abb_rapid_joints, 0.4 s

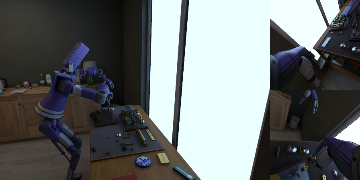R joints 97 24 -83 114 48 -66 42, 448 89 146, 3 2 -100, 65 76 3, 1, tips 15 34 124, 17 56 125, 7 45 63, -10 43 56. L joints 103 89 -78 96 106 -55 -28, 473 432 208, 1 0 -100, -87 50 0, 96, tips 15 12 123, 21 -106 124, 4 -106 125, -13 -107 122. Torso joints 427. Base. Camera 294 -1657 748, 24 93 -27, 97 -25 0
T_ROB_R: MoveAbsJ [97.4,23.5,-83.3,113.5,47.8,-66.0,42.4], vmax, fine, tool0;
T_ROB_R: g_MoveTo 0.9;
T_ROB_R: Set_thumb [15.0,34.3,124.1];
T_ROB_R: Set_index [17.3,55.8,125.4];
T_ROB_R: Set_middle [6.6,44.6,63.0];
T_ROB_R: Set_ring [-10.4,42.9,56.0];
T_ROB_L: MoveAbsJ [102.8,89.0,-77.6,96.2,106.2,-55.0,-28.4], vmax, fine, tool0;
T_ROB_L: g_MoveTo 96.0;
T_ROB_L: Set_thumb [15.0,12.0,123.1];
T_ROB_L: Set_index [21.1,-105.7,124.2];
T_ROB_L: Set_middle [4.0,-106.2,125.3];
T_ROB_L: Set_ring [-12.5,-106.9,121.5];
Set_torso [426.9];
Set_base [0.0,0.0,0.0];

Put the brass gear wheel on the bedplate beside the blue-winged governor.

T_ROB_R: MoveAbsJ [95.5,29.2,-86.8,124.8,46.6,-63.6,40.3], vmax, fine, tool0;
T_ROB_R: g_MoveTo 0.1;
T_ROB_R: Set_thumb [18.8,48.3,119.1];
T_ROB_R: Set_index [18.9,42.3,120.0];
T_ROB_R: Set_ring [-10.4,42.9,55.9];
T_ROB_L: MoveAbsJ [102.7,89.0,-77.6,96.2,106.1,-55.0,-28.3], vmax, fine, tool0;
Set_base [0.1,0.0,0.0];
